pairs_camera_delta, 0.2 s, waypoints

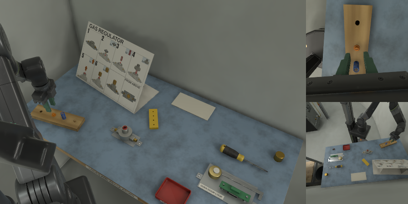R -457 19 1244, 1 68 73, 22 -72 66, 30. Base. Camera 1010, 0 -68 -73

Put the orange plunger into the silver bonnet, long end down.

position x=-1 y=+22 z=+24 rotation rx=-0.4 ry=+0.3 rz=+0.7
